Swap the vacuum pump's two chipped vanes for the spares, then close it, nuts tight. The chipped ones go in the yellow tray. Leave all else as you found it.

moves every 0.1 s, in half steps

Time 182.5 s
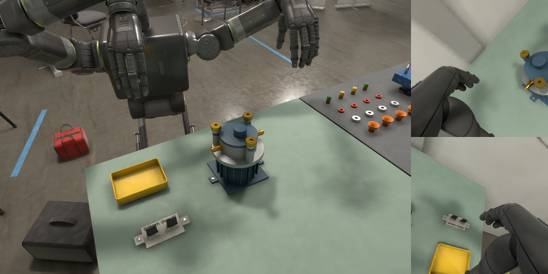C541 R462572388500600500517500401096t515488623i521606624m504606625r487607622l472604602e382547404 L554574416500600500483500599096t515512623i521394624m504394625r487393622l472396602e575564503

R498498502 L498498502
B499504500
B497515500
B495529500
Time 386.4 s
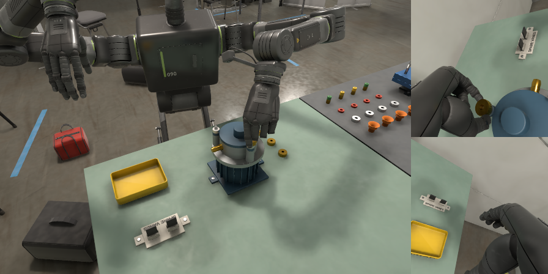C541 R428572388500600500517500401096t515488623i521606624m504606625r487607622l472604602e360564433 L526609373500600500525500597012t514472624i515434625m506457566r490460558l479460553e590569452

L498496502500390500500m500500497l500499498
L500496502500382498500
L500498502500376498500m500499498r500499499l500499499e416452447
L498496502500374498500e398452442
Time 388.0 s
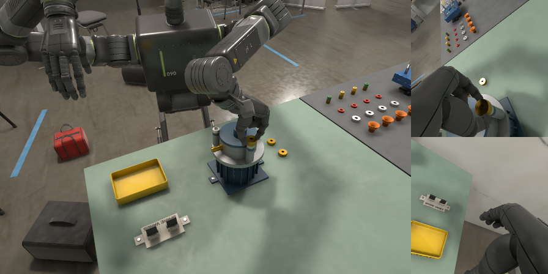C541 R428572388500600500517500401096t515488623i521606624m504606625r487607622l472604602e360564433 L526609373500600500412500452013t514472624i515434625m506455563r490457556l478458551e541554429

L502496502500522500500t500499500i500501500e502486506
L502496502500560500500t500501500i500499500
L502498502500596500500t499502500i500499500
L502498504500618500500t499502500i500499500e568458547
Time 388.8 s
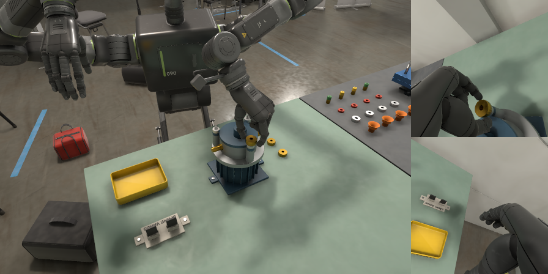C541 R428572388500600500517500401096t515488623i521606624m504606625r487607622l472604602e360564433 L526609373500600500431500572020t514477625i515430625m506455563r490457556l478458551e564545443

L500498504500622502500t501501500i500499500m500502507r500502506l501502505e602530554
L502498502500618502500m500502508r500501504l500501503
L504498502498612502500m500500505r501503504l501502505
L504498502498606502500m500499504r501502504e565558527
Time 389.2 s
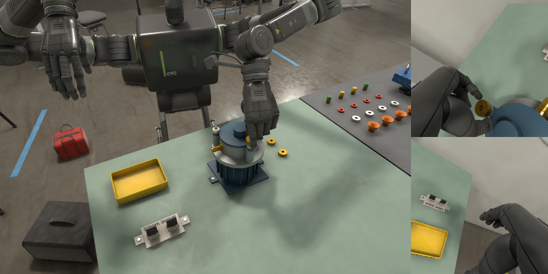C541 R428572388500600500517500401096t515488623i521606624m504606625r487607622l472604602e360564433 L526609373501600500504500600020t515478625i515428625m506457572r490460562l478461557e582553452

L504500502500600502500m500500502
L500498500500598502500m500500502r500500502l500500502e538578495
Re500500500 L500498500500598502500e525604473
L502500500500600500500r499499501e508614456
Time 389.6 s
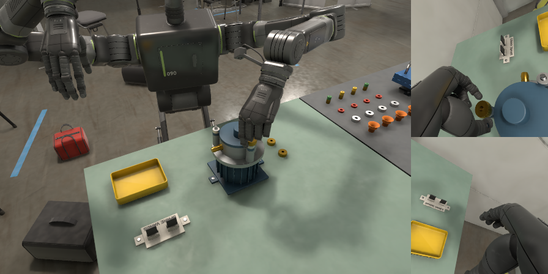C541 R428572388500600500517500401096t515488623i521606624m504606625r487607622l472604602e360564433 L526608373500600499565500576020t515478625i515428625m506457574r490461565l478461559e590568452

L504500500500604500500
L502500502502610500500r500499501
L500498502500616500500
L498498502500620500500
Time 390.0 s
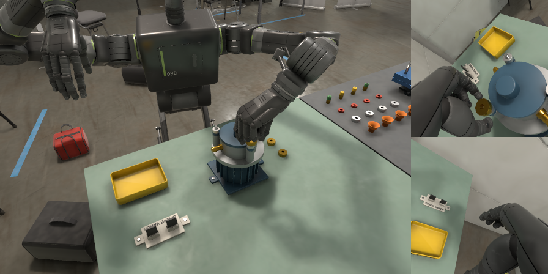C541 R428572388500600500517500401096t515488623i521606624m504606625r487607622l472604602e360564433 L526609373500600500598500521020t515478625i515428625m506457574r490460566l478461560e584581441

L498498502500594500500e424500439
L498498502500550500500
hold
hold
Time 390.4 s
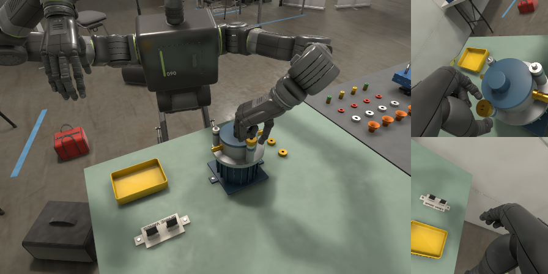C541 R428572388500600500517500401096t515488623i521606624m504606625r487607622l472604602e360564433 L526609373499600499598501479020t515478625i515428625m506457574r490460566l478461560e575581434

L502498504
Lt500496500i500504500
L500498502500496500500t500490500i500509500
L502498502500494500500t500497500i500503500
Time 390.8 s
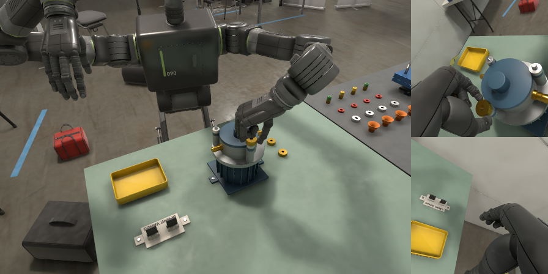C541 R428572388500600500517500401096t515488623i521606624m504606625r487607622l472604602e360564433 L526609373500600500598500480014t515474625i515433626m506457574r490460566l478461560e575581434

L502498502500490500500t501494498i501505498m500500499r500500499l501500499
L500498502500478500500t501490497i502508497m500500497r500500497l501500497
L500498502500440500500t501489497i501510497
L502496504500402500500m500500497r500500497l501500497e572490563
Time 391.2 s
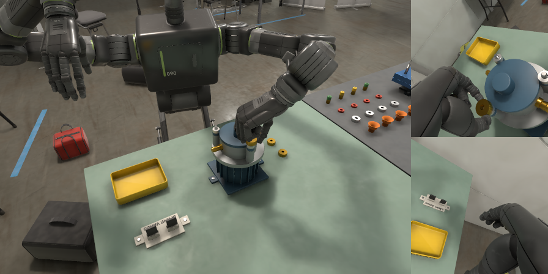C541 R428572388500600500517500401096t515488623i521606624m504606625r487607622l472604602e360564433 L526609373500600500600500498012t514473624i516434624m506457571r490460563l479461557e579582437

L502496504498386500500t502489497m500500497r500500497
L500496504498388502500i501509498m500500497l500500498e553460566
L500496502498392502500m500500497r500500497l500500498
L500496502500396502500
